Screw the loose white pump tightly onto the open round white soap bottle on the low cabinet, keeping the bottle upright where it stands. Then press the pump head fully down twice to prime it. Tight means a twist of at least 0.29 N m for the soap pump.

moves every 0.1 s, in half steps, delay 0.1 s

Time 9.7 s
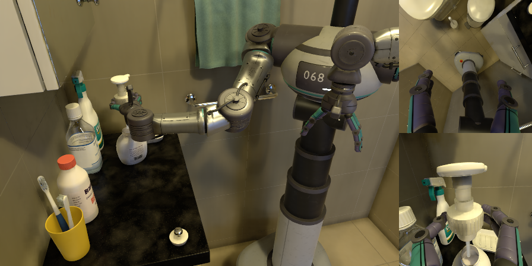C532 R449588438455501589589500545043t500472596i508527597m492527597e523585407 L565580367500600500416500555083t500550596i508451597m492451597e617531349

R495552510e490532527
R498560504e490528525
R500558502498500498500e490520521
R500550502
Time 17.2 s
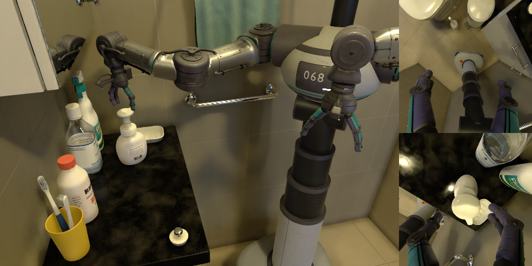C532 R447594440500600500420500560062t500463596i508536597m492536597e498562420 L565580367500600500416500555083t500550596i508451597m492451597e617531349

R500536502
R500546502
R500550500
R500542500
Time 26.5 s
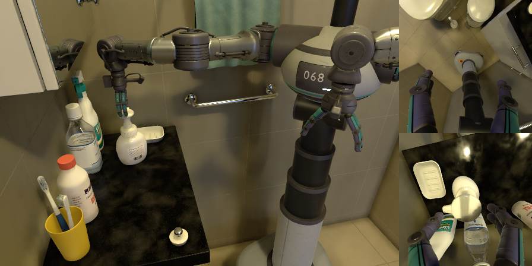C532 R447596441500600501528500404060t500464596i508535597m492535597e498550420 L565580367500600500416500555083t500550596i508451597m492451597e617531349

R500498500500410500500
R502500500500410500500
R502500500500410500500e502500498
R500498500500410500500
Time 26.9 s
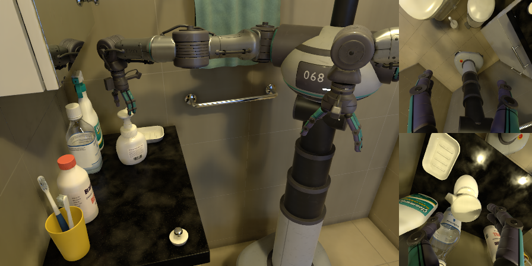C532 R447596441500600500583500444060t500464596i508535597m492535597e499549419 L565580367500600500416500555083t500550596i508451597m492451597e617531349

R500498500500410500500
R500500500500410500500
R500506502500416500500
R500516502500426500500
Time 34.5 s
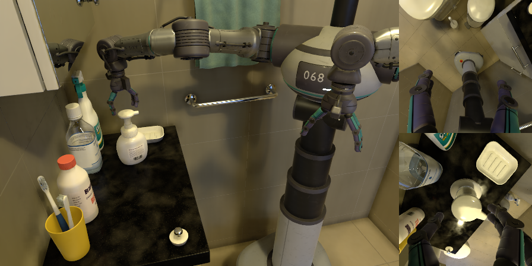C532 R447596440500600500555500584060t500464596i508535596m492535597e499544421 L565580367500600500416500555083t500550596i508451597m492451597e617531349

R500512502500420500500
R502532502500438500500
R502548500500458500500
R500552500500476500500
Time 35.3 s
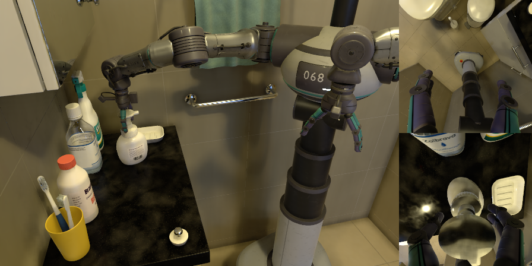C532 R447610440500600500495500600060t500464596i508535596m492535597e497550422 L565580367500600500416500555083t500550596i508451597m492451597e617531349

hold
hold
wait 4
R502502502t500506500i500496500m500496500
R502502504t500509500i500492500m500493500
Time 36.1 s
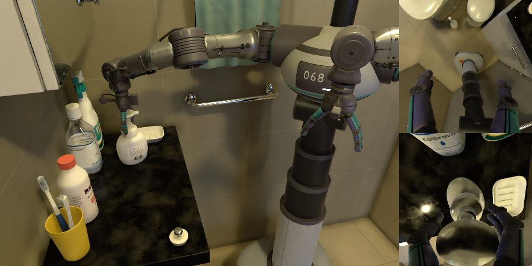C532 R447610441500600500495500600058t500465596i508534596m492535597e497550422 L565580367500600500416500555083t500550596i508451597m492451597e617531349

R502502502t500511500i500489500m500490500
Rt500509500i500488500m500489500
Rt500494500i500488500m500488500
Rt500497500i500498500m500498500
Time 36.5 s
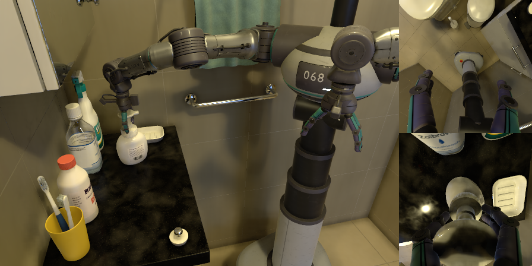C532 R448610441500600500495500600043t500471596i508525597m492526597e497550422 L565580367500600500416500555083t500550596i508451597m492451597e617531349

R500504500t500504500i500497500m500498500
R500508500
R500512502t500509499i500494499m500495499
R500514502
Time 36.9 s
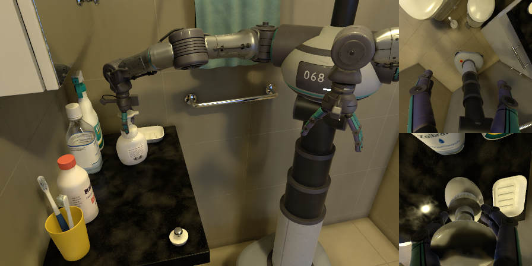C532 R448611441500600500495500600044t500471596i508526597m492526597e497550422 L565580367500600500416500555083t500550596i508451597m492451597e617531349

R500512502t500508499i500493499m500494499
Ri500492499m500493499
R500510502t500509499i500491499m500492499
Rt500511499i500490499m500491499
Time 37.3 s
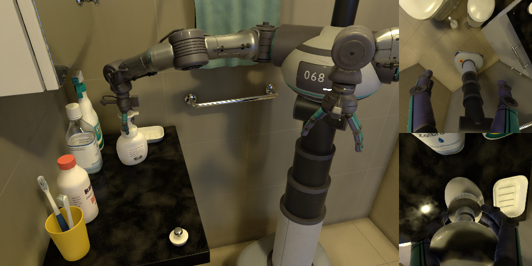C532 R448611441500600500495500600043t500471596i508526596m492526596e497551422 L565580367500600500416500555083t500550596i508451597m492451597e617531349

Rt500513498i500489499m500490499
R500514502t500514498i500488499m500489499
R500518502t500515498i500487498m500488499
R500518502t500516498i500486498m500487499
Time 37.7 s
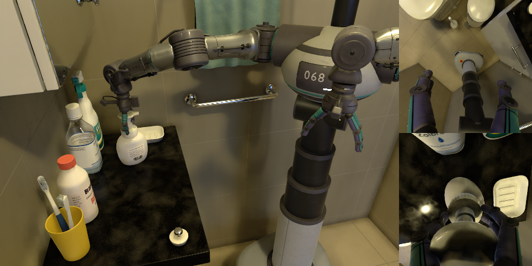C532 R448612441499600500495500600043t500472595i508526596m492526596e497551422 L565580367500600500416500555083t500550596i508451597m492451597e617531349

R500520502i500484498m500485498
Rt500517497i500484497m500484497
R500520502t500519496i500483497m500483497
hold
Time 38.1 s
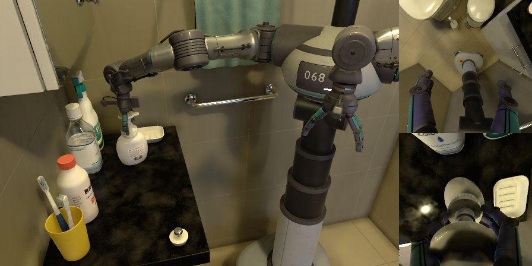C532 R448612441499600500495499600042t500472595i508525596m492525596e497551422 L565580367500600500416500555083t500550596i508451597m492451597e617531349

R500520502498502498500t500521496i500481497m500482497
R500522502498520498500t500522495i500480496m500481496
R500522502500544500500
R500522502500568498500t500524494i500479496m500480496
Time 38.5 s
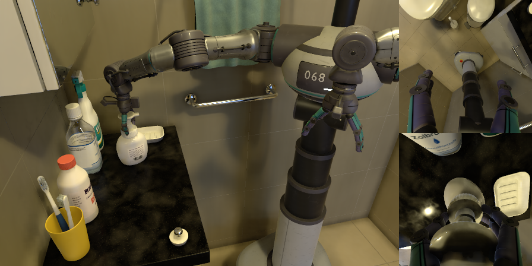C532 R448612441499600500511500599042t500472595i508525596m492525596e497552422 L565580367500600500416500555083t500550596i508451597m492451597e617531349

R500522502498584498500t500525493i500478495m500479495
R498522502498590498500
R500522502500592498500t500527492i500476494m500477494
R500524504500594500500
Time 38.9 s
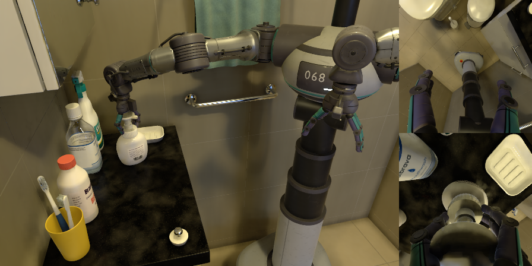C532 R448612440499600500569500572041t500473595i508525596m492525596e497553421 L565580367500600500416500555083t500550596i508451597m492451597e617531349

R498524504500594500500t500528490i500475493m500476493
R498522504498594498500t500529490i500474493m500475493
R498522504498590498500t500530489i500474492
R500522504500576500500t500531488i500473492m500473492
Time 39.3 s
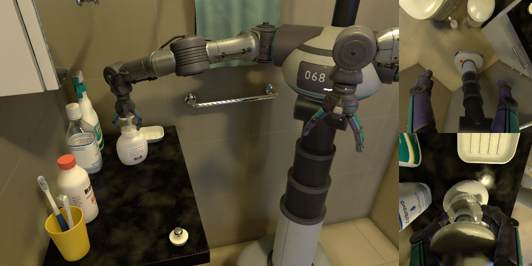C532 R448613440500600500599500512041t500473595i508525596m492525596e497555421 L565580367500600500416500555083t500550596i508451597m492451597e617531349

R500522504500558500500
R498522504498532500500t500533487i500472491m500472491
R498522504500512500500t500533486i500471490
R500522504t500534485i500470490m500471490
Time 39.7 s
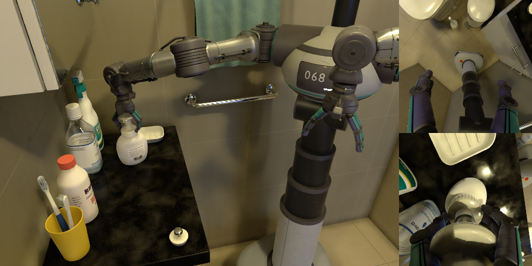C532 R448613440500600501599500485041t500473595i508525596m492525596e497555421 L565580367500600500416500555083t500550596i508451597m492451597e617531349

hold
Rt500536484i500469489m500469489
R500524504498506500500
R500526504498512500500t500536482i500468488m500468488
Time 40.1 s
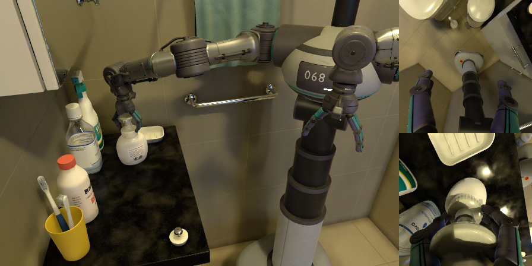C532 R448613440499600500599501484041t500473595i508525596m492525596e497555421 L565580367500600500416500555083t500550596i508451597m492451597e617531349

R498528504500514498500
R498526504500514498500
R500526504
R500526504500504500500
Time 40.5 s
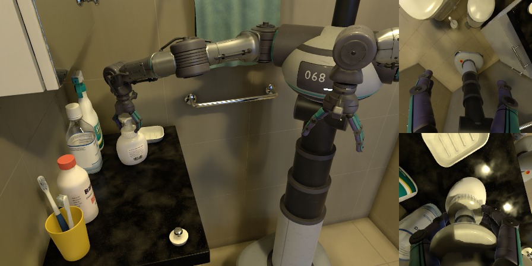C532 R448613440500600500597500476041t500473594i508525595m492525596e497555421 L565580367500600500416500555083t500550596i508451597m492451597e617531349

hold
hold
R498528504500512500500
R498532504500526500500
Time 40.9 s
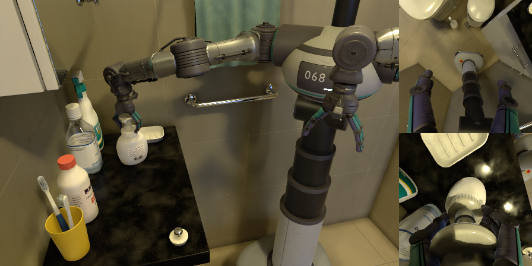C532 R448613440500600500596500472041t500473594i508525595m492525595e497555421 L565580367500600500416500555083t500550596i508451597m492451597e617531349

R500532504500530500500
R496502500500500500500
R494504501500494500500
R496508502
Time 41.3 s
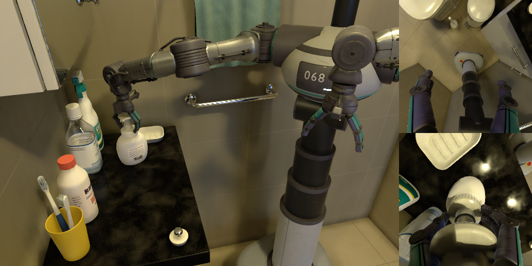C532 R447613440500600500594500465041t500473594i508525596m492525596e497555421 L565580367500600500416500555083t500550596i508451597m492451597e617531349

R502506502500502500500
R500508502
hold
R500510502
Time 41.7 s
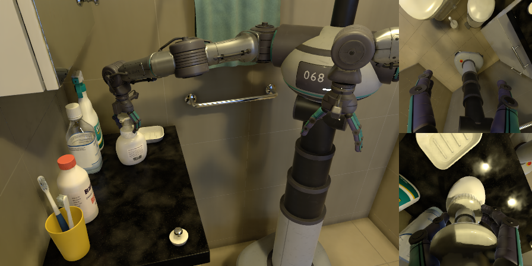C532 R447612440500600500593500465041t500473594i508525596m492525596e497555421 L565580367500600500416500555083t500550596i508451597m492451597e617531349

R500514502
R500518502
R500522502
R500522502
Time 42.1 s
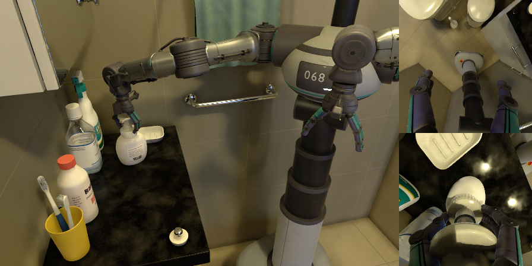C532 R447613440500600500594500465041t500473594i508525596m492525596e497556421 L565580367500600500416500555083t500550596i508451597m492451597e617531349

hold
hold
hold
hold
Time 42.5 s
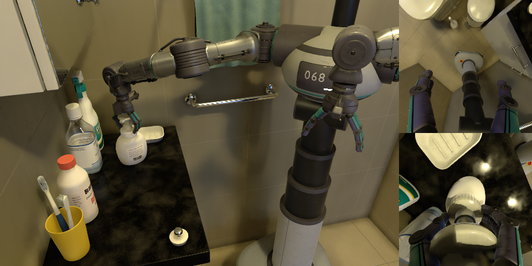C532 R447613440500600500594500465041t500473594i508525596m492525596e497556421 L565580367500600500416500555083t500550596i508451597m492451597e617531349

hold
R500522502
R500524502500504500500
R500528502500510500500
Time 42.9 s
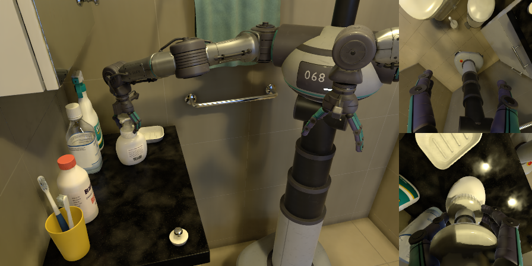C532 R447613440500600500593500464041t500473594i508525595m492525596e497556421 L565580367500600500416500555083t500550596i508451597m492451597e617531349

R500530502500518500500
R498530502500524500500
R498530502500528500500
R496502500500500500500
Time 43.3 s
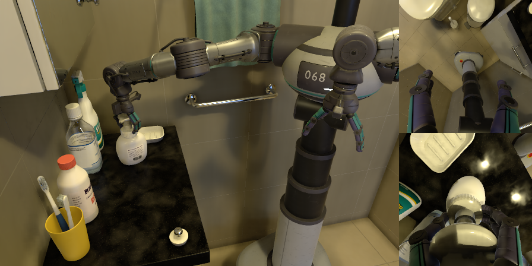C532 R447613440500600500587500450041t500473594i508525595m492525595e497556421 L565580367500600500416500555083t500550596i508451597m492451597e617531349

R494502501500492500500
R496508500
hold
R500506502500502500500
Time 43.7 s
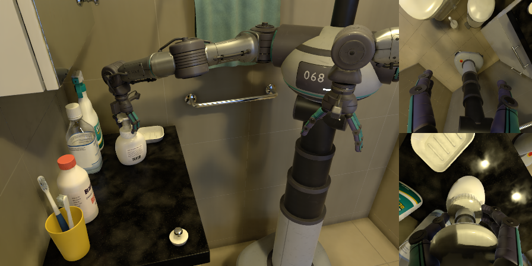C532 R447612440500600500588500453041t500473594i508525596m492525596e497556421 L565580367500600500416500555083t500550596i508451597m492451597e617531349

hold
R500510502
R500516502
R500518502
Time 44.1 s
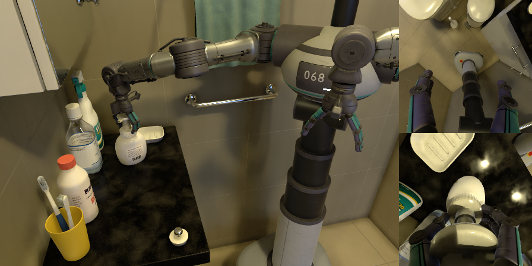C532 R447613440500600500588500453041t500473594i508525596m492525596e497556421 L565580367500600500416500555083t500550596i508451597m492451597e617531349

R500522502
R500524502
R500526502
R500526502500504500500
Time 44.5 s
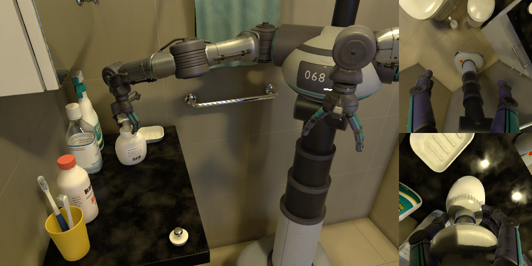C532 R447613440500600500588500453041t500473594i508525595m492525596e497556421 L565580367500600500416500555083t500550596i508451597m492451597e617531349

R500526502500512498500
R500526502500518498500
R498526500500520500500
R498526500500520500500
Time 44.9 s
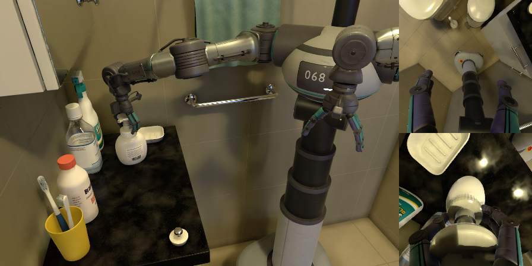C532 R447613440500600500583500444041t500473594i508525595m492525596e497556422 L565580367500600500416500555083t500550596i508451597m492451597e617531349

R498526500500520500500
R498526500500514500500
R498526500500508500500
hold
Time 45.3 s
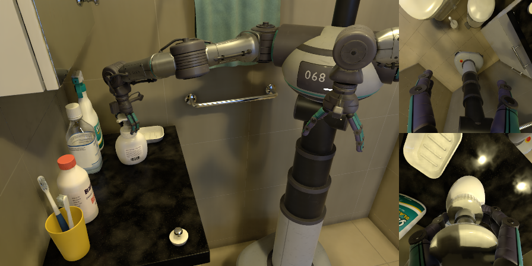C532 R447613440500600500578500437041t500473594i508525595m492525596e497556421 L565580367500600500416500555083t500550596i508451597m492451597e617531349

hold
hold
R498522500t500527491i500476494m500477494
R498518500t500509499i500493499m500493499
R498512500t500499500i500500501m500500501
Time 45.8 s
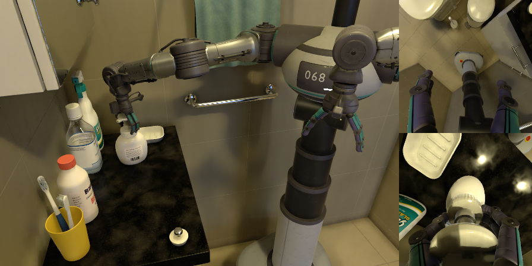C532 R447613440500600500577500437042t500473594i508526596m492525596e497556421 L565580367500600500416500555083t500550596i508451597m492451597e617531349

R498504500
R498496500i500500501m500500501
R498490500t500499500
R500488502t500497500i500502499m500502499
